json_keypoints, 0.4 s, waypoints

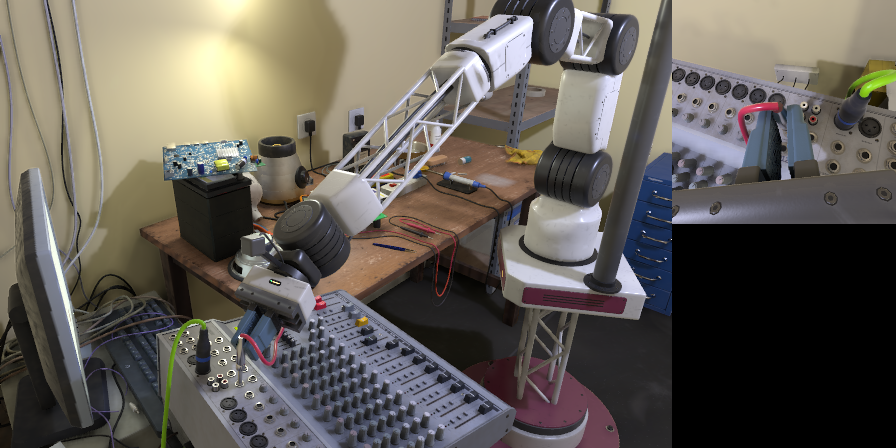R 603 906 971, 27 86 -43, 96 -27 6, 10. Camera 369 1422 1423, 19 -88 -44, -98 -21 -1
{"arm": {"points": [571.4, 802.0, 1022.8, 589.1, 909.5, 970.4, 617.7, 901.6, 972.3]}}

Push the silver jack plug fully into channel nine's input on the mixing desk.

{"arm": {"points": [571.6, 803.1, 1018.2, 594.0, 909.4, 966.2, 613.4, 904.0, 967.5]}}
